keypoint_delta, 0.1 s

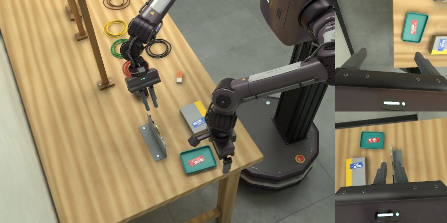R -124 1170 822, 25 79 -56, -91 0 -41, 20. L 96 1157 616, 0 100 0, -30 0 95, 110. Camera 1363, -5 83 56, 100 6 0

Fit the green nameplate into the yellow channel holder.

R500501499501500501501500501 L500500500
